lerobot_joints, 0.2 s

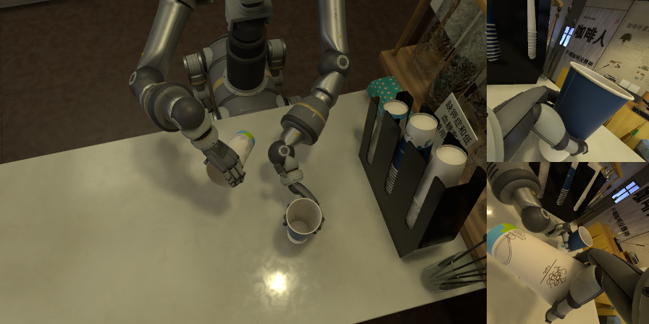R joints 67 35 -25 91 61 -94 -24, 654 -228 202, 10 -14 -98, 64 77 -4, 81, tips 13 -7 104, 17 87 105, 3 86 105, -11 82 102, -23 82 89. L joints 75 -1 -77 50 -15 -59 163, 816 -58 98, 82 -45 -35, -50 -86 -5, 65, tips 13 0 105, 18 -78 106, 3 -78 105, -11 -76 102, -23 -74 92. Torso joints 250. Camera 1062 -299 1156, -40 12 -91, 24 97 2
{"right_j1.pos": 67.2, "right_j2.pos": 35.1, "right_j3.pos": -24.5, "right_j4.pos": 90.9, "right_j5.pos": 61.3, "right_j6.pos": -94.4, "right_j7.pos": -24.4, "right_grip.pos": 100, "right_thumb_x.pos": 12.8, "right_thumb_y.pos": -7.2, "right_thumb_z.pos": 104.3, "right_index_x.pos": 17.2, "right_index_y.pos": 87.1, "right_index_z.pos": 104.5, "right_middle_x.pos": 3.3, "right_middle_y.pos": 86.2, "right_middle_z.pos": 105.1, "right_ring_x.pos": -10.5, "right_ring_y.pos": 82.1, "right_ring_z.pos": 101.8, "right_little_x.pos": -23.1, "right_little_y.pos": 81.6, "right_little_z.pos": 89.1, "left_j1.pos": 74.9, "left_j2.pos": -1.4, "left_j3.pos": -76.9, "left_j4.pos": 50.4, "left_j5.pos": -14.8, "left_j6.pos": -59.4, "left_j7.pos": 163.2, "left_grip.pos": 81, "left_thumb_x.pos": 13.1, "left_thumb_y.pos": 0.2, "left_thumb_z.pos": 104.6, "left_index_x.pos": 17.6, "left_index_y.pos": -77.5, "left_index_z.pos": 105.5, "left_middle_x.pos": 3.4, "left_middle_y.pos": -78.0, "left_middle_z.pos": 105.3, "left_ring_x.pos": -10.6, "left_ring_y.pos": -75.6, "left_ring_z.pos": 101.9, "left_little_x.pos": -23.2, "left_little_y.pos": -74.4, "left_little_z.pos": 91.6, "t1.pos": 250.5}

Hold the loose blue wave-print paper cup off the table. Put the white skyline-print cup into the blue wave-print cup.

{"right_j1.pos": 73.4, "right_j2.pos": 33.7, "right_j3.pos": -27.5, "right_j4.pos": 92.5, "right_j5.pos": 54.0, "right_j6.pos": -96.2, "right_j7.pos": -18.1, "right_grip.pos": 80, "right_thumb_x.pos": 11.8, "right_thumb_y.pos": -2.2, "right_thumb_z.pos": 105.3, "right_index_x.pos": 18.2, "right_index_y.pos": 84.2, "right_index_z.pos": 105.5, "right_middle_x.pos": 3.3, "right_middle_y.pos": 85.7, "right_middle_z.pos": 105.2, "right_ring_x.pos": -10.4, "right_ring_y.pos": 81.9, "right_ring_z.pos": 101.8, "right_little_x.pos": -23.1, "right_little_y.pos": 81.6, "right_little_z.pos": 89.1, "left_j1.pos": 75.1, "left_j2.pos": -1.2, "left_j3.pos": -77.6, "left_j4.pos": 51.0, "left_j5.pos": -16.1, "left_j6.pos": -60.3, "left_j7.pos": 162.6, "left_grip.pos": 63, "left_thumb_x.pos": 13.0, "left_thumb_y.pos": -4.0, "left_thumb_z.pos": 104.9, "left_index_x.pos": 17.7, "left_index_y.pos": -74.3, "left_index_z.pos": 105.7, "left_middle_x.pos": 3.3, "left_middle_y.pos": -77.5, "left_middle_z.pos": 105.3, "left_ring_x.pos": -10.6, "left_ring_y.pos": -73.9, "left_ring_z.pos": 101.9, "left_little_x.pos": -23.3, "left_little_y.pos": -74.4, "left_little_z.pos": 91.5, "t1.pos": 250.3}
